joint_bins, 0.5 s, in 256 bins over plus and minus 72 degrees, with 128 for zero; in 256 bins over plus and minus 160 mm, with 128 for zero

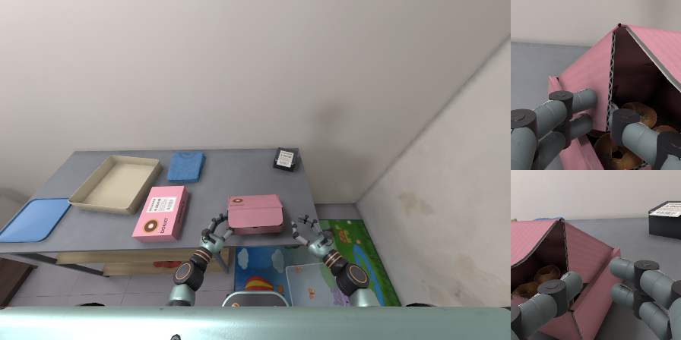R joints -36 12 110 113 -28 -11, 394 -160 133, 84 52 -16, 50 -85 -14, 21, tips 0 -19 146, 12 19 147, -12 19 147. L joints -33 -6 103 102 -27 -17, 420 119 105, 90 -40 -16, -39 -91 13, 0, tips 0 9 146, 12 -7 146, -12 -9 147. Torso joints 786. Base. Head 0 50. Camera 122 10 768, 64 0 -77, 0 -100 1

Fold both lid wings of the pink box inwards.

164 133 126 100 75 150 162 128 106 128 128 150 128 128 150 128 128 128 128 128 128 128 1 128 128 128 128 128 128 128 128 128 128 128 128 128 128 128
